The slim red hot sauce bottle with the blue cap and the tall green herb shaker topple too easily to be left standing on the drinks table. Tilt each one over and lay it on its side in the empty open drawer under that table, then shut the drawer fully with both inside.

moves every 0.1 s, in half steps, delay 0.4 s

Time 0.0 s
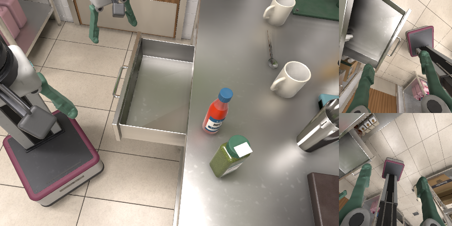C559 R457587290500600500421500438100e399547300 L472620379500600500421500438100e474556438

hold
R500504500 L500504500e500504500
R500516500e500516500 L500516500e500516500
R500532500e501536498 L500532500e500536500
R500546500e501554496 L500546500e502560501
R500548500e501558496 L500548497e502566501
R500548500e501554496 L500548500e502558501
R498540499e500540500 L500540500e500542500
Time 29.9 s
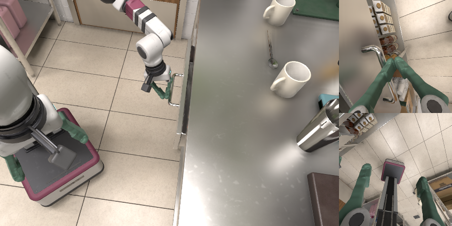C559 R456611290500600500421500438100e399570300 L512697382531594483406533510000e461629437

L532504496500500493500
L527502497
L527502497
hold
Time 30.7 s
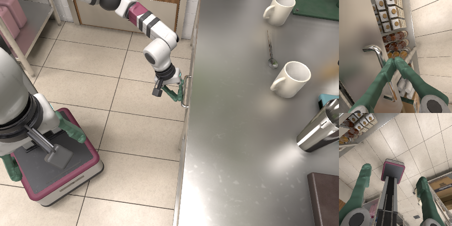C559 R456611290501600500421500438100e399570300 L523698381541590483410543509000e463632432

L421478510499500514540
L416462511499500514540
L420456509499502514540
L434456506501502516540
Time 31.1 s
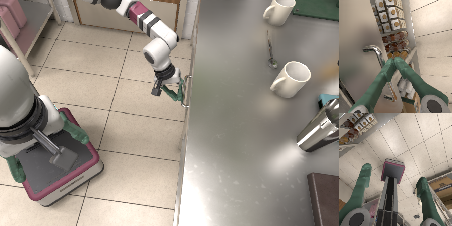C559 R458611289500600500421500438100e399570300 L521697381540590483410542511000e462630434

L449458505499500514540
L460460503499500512540
L466464503500502507534
L479476502
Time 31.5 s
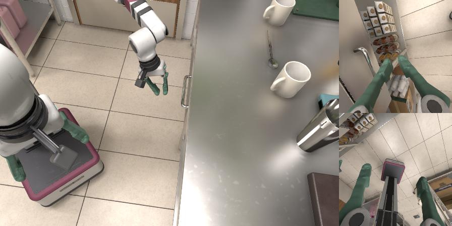C559 R457611290500600500421500438100e399570300 L504690383532593482406534511018e460623443

hold
hold
hold
hold
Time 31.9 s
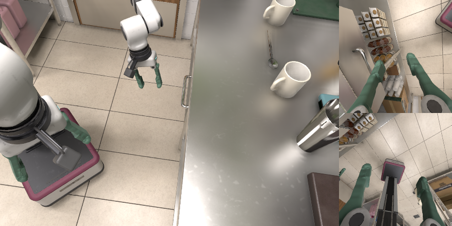C559 R457611290500600500421500438100e399570300 L495682384524595482404527511054e463611447

hold
hold
hold
hold
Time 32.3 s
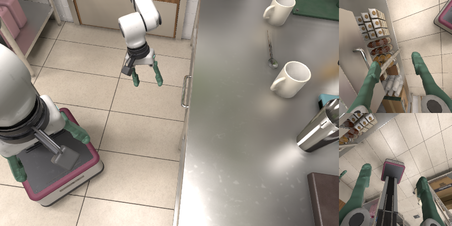C559 R457611290500600500421500438100e399570300 L495681384524595482404526512070e463610448

hold
hold
hold
hold
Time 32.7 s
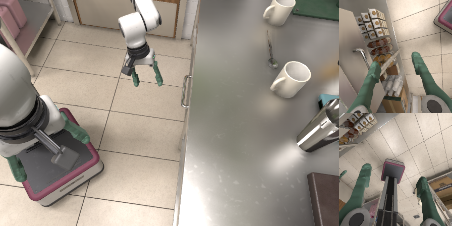C559 R457611290500600500421500438100e399570300 L494681384524595482404526512070e463610448

hold
hold
hold
hold
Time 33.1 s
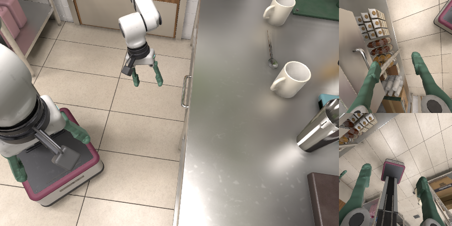C559 R457611290500600500421500438100e399570300 L495681384524595482404526512070e463610448

hold
hold
hold
hold
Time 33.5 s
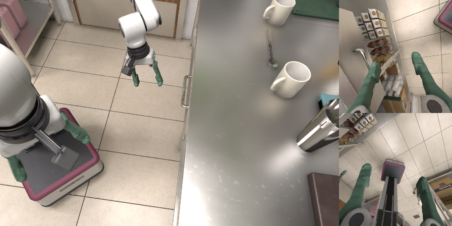C559 R457611290500600500421500438100e399570300 L494681384524595482404526512070e463610448

done
